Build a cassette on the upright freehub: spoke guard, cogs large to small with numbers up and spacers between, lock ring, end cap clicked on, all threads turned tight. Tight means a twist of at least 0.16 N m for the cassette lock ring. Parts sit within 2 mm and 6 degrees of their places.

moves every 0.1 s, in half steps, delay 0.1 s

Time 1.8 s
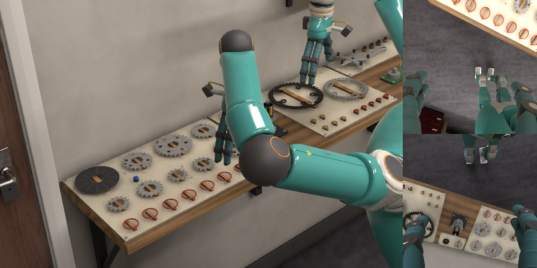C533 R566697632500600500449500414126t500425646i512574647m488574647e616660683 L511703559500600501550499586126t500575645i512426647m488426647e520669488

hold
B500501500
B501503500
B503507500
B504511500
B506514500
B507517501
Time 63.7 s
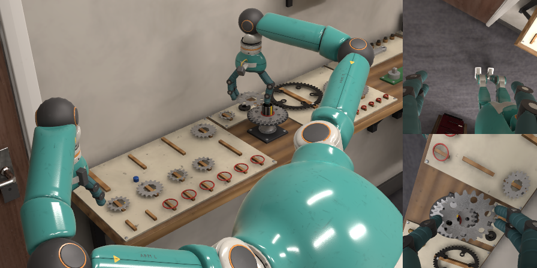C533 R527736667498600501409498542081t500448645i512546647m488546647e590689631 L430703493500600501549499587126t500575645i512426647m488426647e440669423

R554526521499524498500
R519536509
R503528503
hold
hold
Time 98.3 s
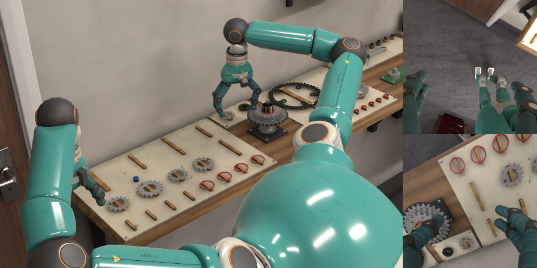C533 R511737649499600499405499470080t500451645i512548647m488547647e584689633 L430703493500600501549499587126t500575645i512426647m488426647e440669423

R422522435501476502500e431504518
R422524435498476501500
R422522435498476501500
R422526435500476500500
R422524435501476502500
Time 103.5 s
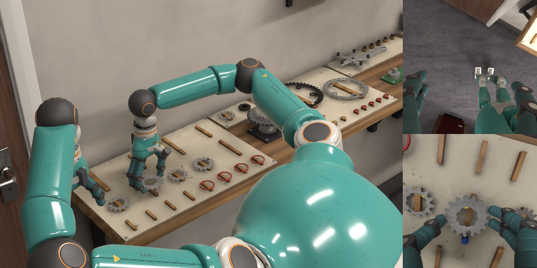C533 R453759601498600499441498420066t500454646i512537647m488537647e522701633 L429703493500600501549499587126t500575645i512426647m488426647e440669423

R568490557499506498500
R578492565499506498500e590484524
R579492567500508500500e595484520
R581490566500508500500e596484513
R580486569501508497500
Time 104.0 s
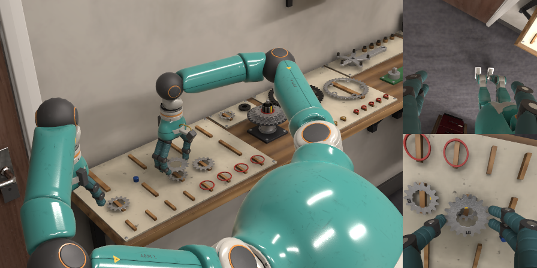C533 R471756616498600499436498424066t500454646i512537647m488537647e543697639 L430703493500600501549499587126t500575645i512426647m488426647e440669423

R579482567501508497500
R578474565500506500500
R578468565500506500500
R575460562499508498500
R571454560499506498500
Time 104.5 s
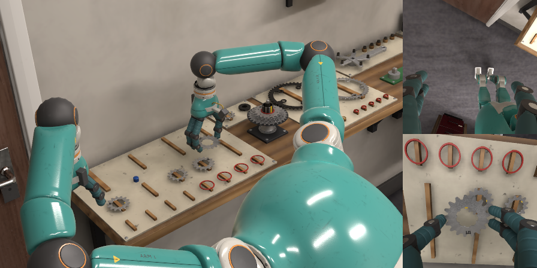C533 R493750634498600499431498428066t500454646i512537647m488537647e569693638 L430703493500600501549499587126t500575645i512426647m488426647e440669423

R571452560499506498500
R572454561502508499500
R575462562502508499500
R578472565500506500500
R579482567499506498500
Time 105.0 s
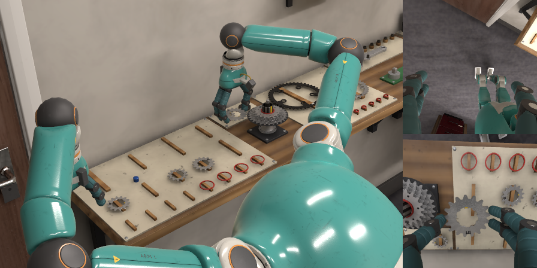C533 R513738651499600499426498433066t500454646i512537647m488537647e585689633 L430703493500600501549499587126t500575645i512426647m488426647e440669423

R579492567501508497500
R576504564502508499500
R568514557500506500500e530502484
R543526535500504500500
R516534515
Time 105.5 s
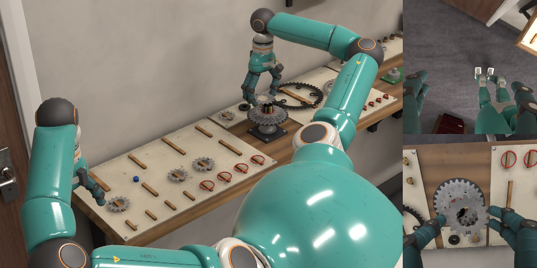C533 R534737668499600498422498438066t500454646i512537647m488537647e596688627 L430703493500600501549499587126t500575645i512426647m488426647e440669423

R503526503
hold
hold
hold
R500504500502500499500
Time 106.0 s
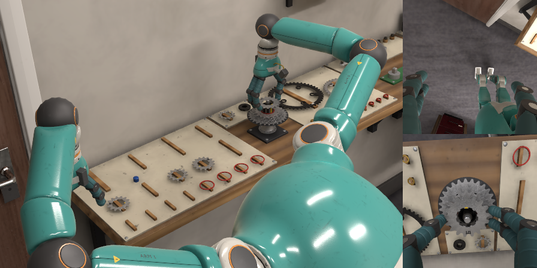C533 R536742670499600499421498438066t500454646i512537647m488537647e597688627 L430703493500600501549499587126t500575645i512426647m488426647e440669423

R500508500
R500512500503502501500
R500514500
R500518500500500500500
R500520500t500507499i500495499m500495499
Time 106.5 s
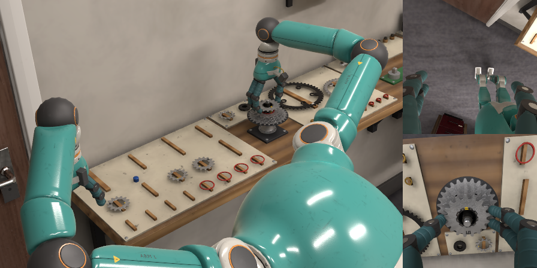C533 R536745670499600500421499439066t500454646i512537647m488537647e597688626 L430703493500600501549499587126t500575645i512426647m488426647e440669423

R498514501t500502500i500498500m500498500
Rt500499500i500501500m500501500
R500500500t500498500i500502500m500502500
Rt500497500i500504500m500503500
Rt500496500i500504500m500504500
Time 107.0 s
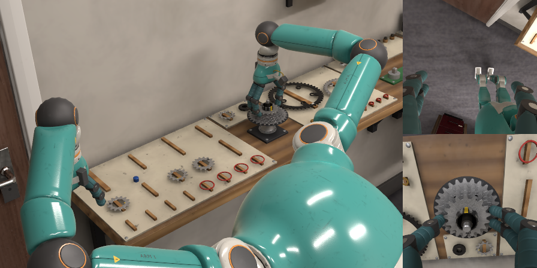C533 R536747670499600500421499439069t500452645i512538647m488538647e597688626 L430703493500600501549499587126t500575645i512426647m488426647e440669423

Rt500498500i500508500m500508500
Rt500501500i500506500
Rt500503500
hold
hold
hold
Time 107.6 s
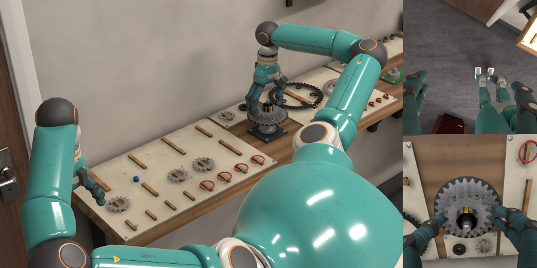C533 R536747670499600500421499439077t500452646i512546647m488546647e597688626 L430703493500600501549499587126t500575645i512426647m488426647e440669423

R500476500
R498452496t500505500i500496500m500496500
R489444481500504500500t500512500i500489500m500489500
R474450462500510500500t500512500i500488500m500489500
R458470438500516500500t500511500i500489500m500488500
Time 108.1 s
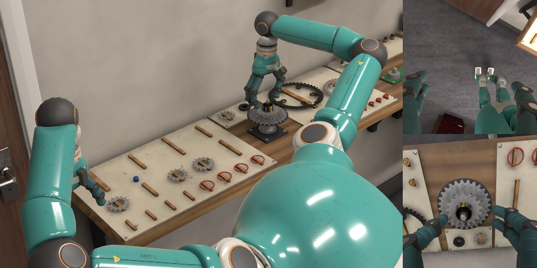C533 R535738667499600500420499441064t500459646i512540647m488541647e597687626 L430703493500600501549499587126t500575645i512426647m488426647e440669423

R449492422499520498500t500506499i500495499m500495499
R445506418497522499500t500502500i500497500m500497500
R445512418498522501500t500507499i500494499m500495499
R445520418498522501500t500514497i500488498m500489498
R447526419498522501500t500504500i500497500m500497500
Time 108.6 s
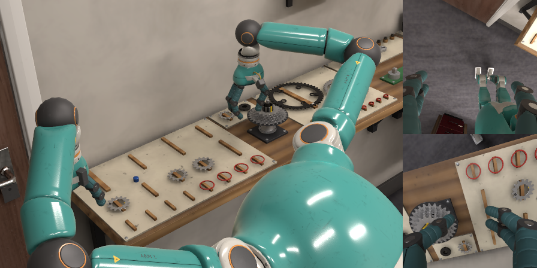C533 R520737646499600501410499457045t500469645i512530646m488531646e593687628 L430703493500600501549499587126t500575645i512426647m488426647e440669423

R447528419498522501500t500496501i500503501m500502501
R448530420498522501500i500506501m500505501
R446532421498520501500
R446532421500520500500e434510524
R445530419500522500500
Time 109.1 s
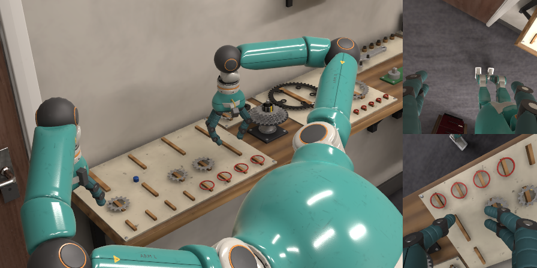C533 R506745624499600500403499476046t500468645i512531647m488531647e582690634 L430703493500600501549499587126t500575645i512426647m488426647e440669423

R446528421498522501500
R449534422498522501500
R452534430498520501500
R468538449498512501500
R484538474498506501500
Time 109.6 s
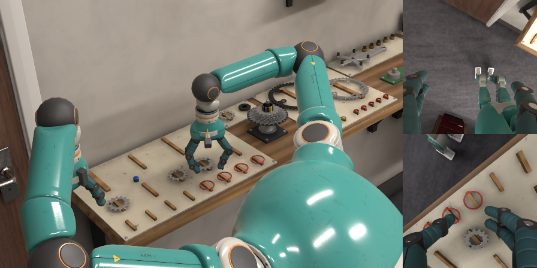C533 R492754604499600500400499494046t500468646i512531646m488531647e560694639 L429703493500600501549499587126t500575645i512426647m488426647e440669423

R496524491
hold
hold
hold
R500518500
R500534500
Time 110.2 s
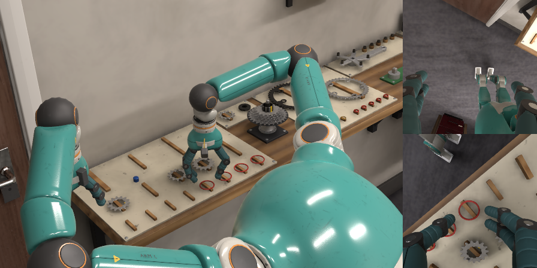C533 R491758602499600499400499496046t500468646i512531646m488531647e556696640 L430703493500600501549499587126t500575645i512426647m488426647e440669423

R499532498e493502499
R500522500e495498498
R500512500e497502499
Re500502500
hold
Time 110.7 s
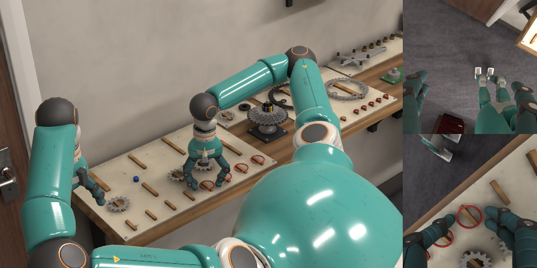C533 R491765602499600499400499496046t500468645i512531646m488531647e555697640 L430703493500600501549499587126t500575645i512426647m488426647e440669423

Rt500504500i500496500m500496500
Rt500505500i500495500m500495500
hold
Rt500505500i500495500m500495500
Rt500505500i500495500m500495500
Rt500505500i500495500m500495500
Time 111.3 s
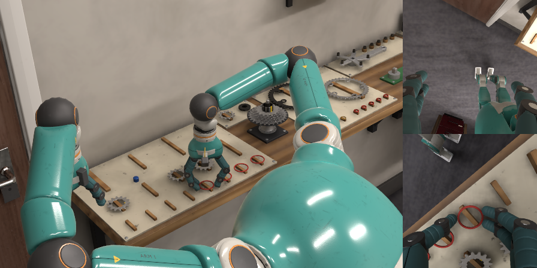C533 R491765602499600499400499496038t500472645i512526646m488526646e555697640 L430703493500600501549499587126t500575645i512426647m488426647e440669423

Rt500501500i500501500m500499500
Rt500504499i500498499m500498499
R498502501t500508498i500496499m500496499
Ri500494499
Rt500508498i500494499m500495499
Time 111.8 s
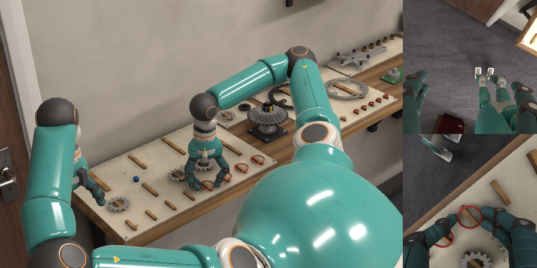C533 R491765602499600499400499496035t500472646i512525646m488524646e555697640 L430703493500600501549499587126t500575645i512426647m488426647e440669423

R498498501
R498494501t500508498
Rt500506499m500496499
Rt500505499i500495499m500497499
hold
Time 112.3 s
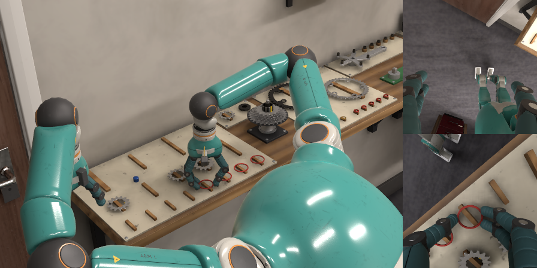C533 R490764602499600499400499496034t500473645i512524647m488523646e555697640 L430703493500600501549499587126t500575645i512426647m488426647e440669423

hold
R506474508
R516452521
R533456549
R550470576
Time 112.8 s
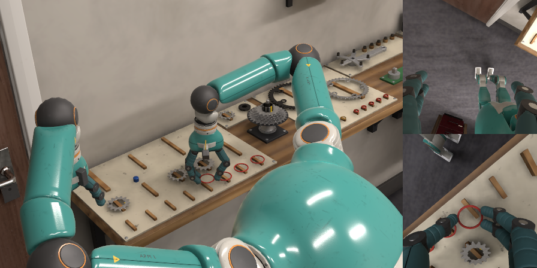C533 R492759604498600499400498496034t500473646i512524647m488524646e558695640 L429703493500600501549499587126t500575645i512426647m488426647e440669423

R561476589
R561472589
R560464587
R556458584
R555454582499500498500
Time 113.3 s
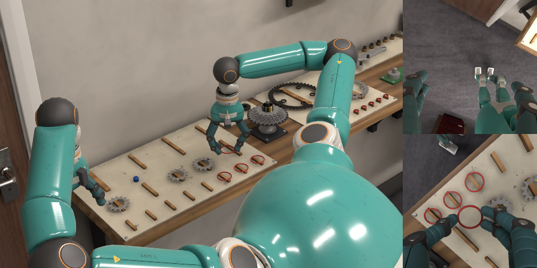C533 R507750627498600499400498496034t500473646i512524647m488524646e582690634 L430703493500600501549499587126t500575645i512426647m488426647e440669423

R555452582
R556454584500500500500
R557458586500500500500
R558470588
R559484590t500506498m500496499e515502493
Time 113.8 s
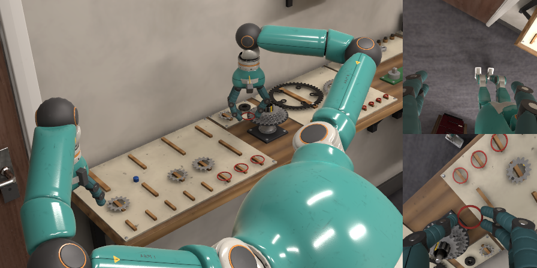C533 R523738650498600498400498496034t500473646i512524647m488524646e594687628 L430703493500600501549499587126t500575645i512426647m488426647e440669423

R560498587500500500500t500507498i500494498e510506498
R554508579500500500500t500506498
R535526552t500505499i500495499
R512538521t500506499
R502528504t500505499m500497499
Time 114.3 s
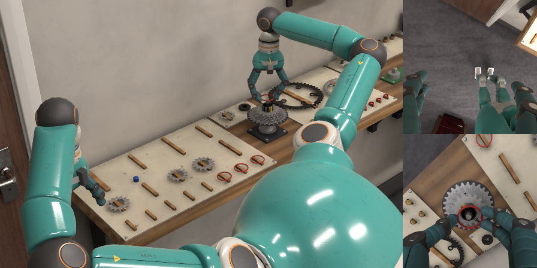C533 R537738670498600497400498496034t500473645i512524646m488524646e597688627 L430703493500600501549499587126t500575645i512426647m488426647e440669423

hold
R500500500
hold
hold
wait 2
R497500499
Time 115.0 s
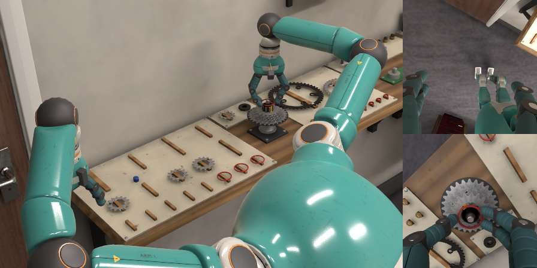C533 R538742671499600498400499496034t500473646i512524647m488524646e597688626 L430703493500600501549499587126t500575645i512426647m488426647e440669423

hold
hold
hold
R500506500
R501512502497500499500
R503518501
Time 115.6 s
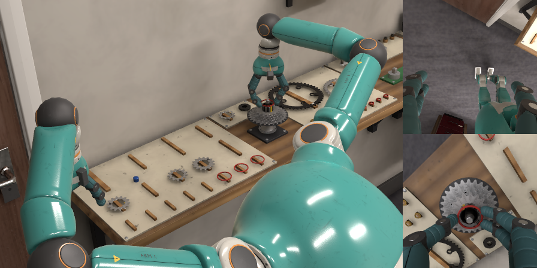C533 R537743671499600498400499496034t500473646i512524647m488524646e597688627 L430703493500600501549499587126t500575645i512426647m488426647e440669423

R500518500t500504499i500496499m500498500
R500512500t500501500i500499500m500499500
Rt500499500i500501500m500501500
Rt500498500i500502500m500502500
Rt500497500i500504500m500504500
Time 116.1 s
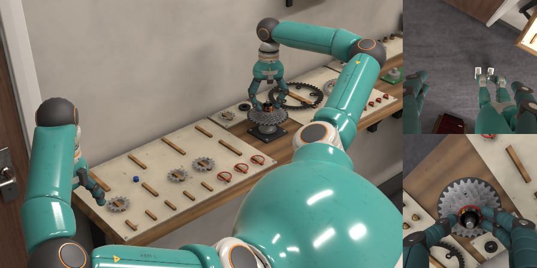C533 R537746671499600497400499496036t500472646i512525647m488524646e596688627 L430703493500600501549499587126t500575645i512426647m488426647e440669423

Rt500496500i500504500m500504500
hold
Rt500497500
hold
Ri500501500
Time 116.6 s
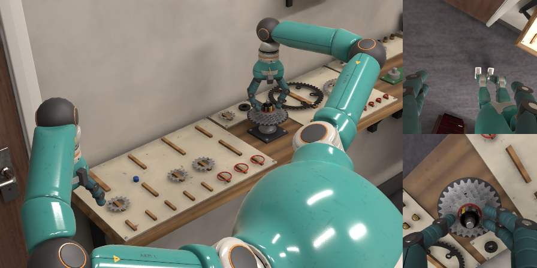C533 R537746671499600497400499496044t500468646i512529647m488529647e596688627 L430703493500600501549499587126t500575645i512426647m488426647e440669423

Rt500501500m500501500
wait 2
R500474500t500492500i500508500m500509500
R496448495t500487500i500514500m500514500
R474448477501492502500
R450462455501482502500
R432480439500476500500m500504500
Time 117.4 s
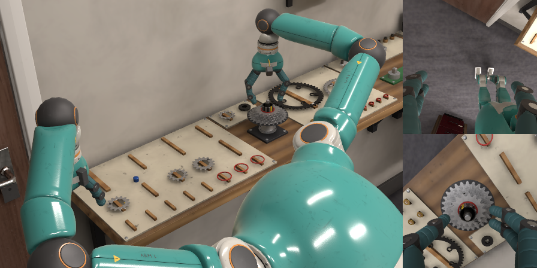C533 R535738669498600497400498494065t500458646i512540647m488540647e596687627 L430703493500600501549499587126t500575645i512426647m488426647e440669423

R423498432500474500500
R422512430500472500500
R424522429501472502500
R424532431501474502500
R426540435501476502500
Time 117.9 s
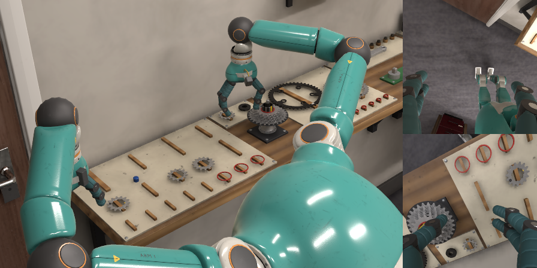C533 R515738651499600498405498469071t500456646i512544647m488544647e587689632 L430703493500600501549499587126t500575645i512426647m488426647e440669423

R429546436500476500500
R430548438500476500500
R430550438501476502500e433514517
R436550441501478502500
R457546458501484502500
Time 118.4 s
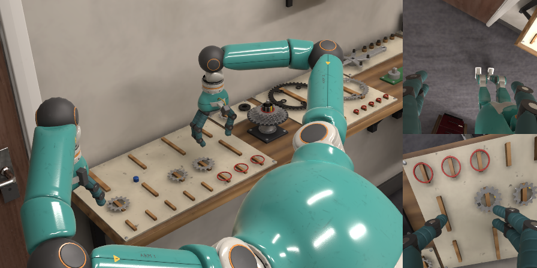C533 R495750633499600498414498448071t500456646i512544647m488544647e570693638 L430703493500600501549499587126t500575645i512426647m488426647e440669423

R477544480
R492526493501498502500
R499510498
hold
hold
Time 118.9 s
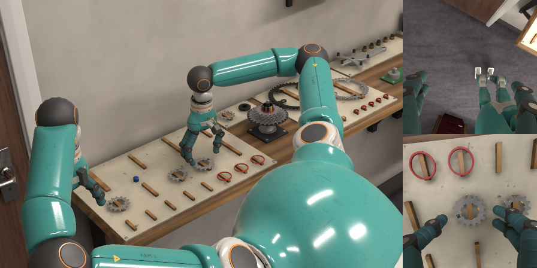C533 R489759627499600499419498442071t500456646i512544647m488544647e563696640 L430703493500600501549499587126t500575645i512426647m488426647e440669423

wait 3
R501498502
hold
R500500500
hold
hold
R499518498
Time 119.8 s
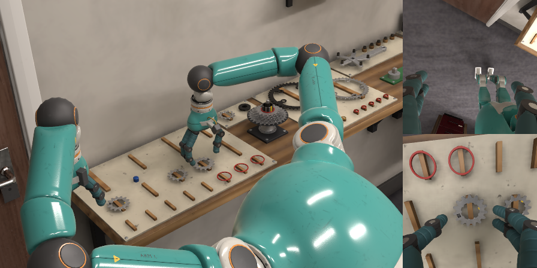C533 R489759628498600499418498442071t500456646i512544647m488544647e563696640 L430703493500600501549499587126t500575645i512426647m488426647e440669423

R497534497
R497534497
R499524498
R500512500
hold
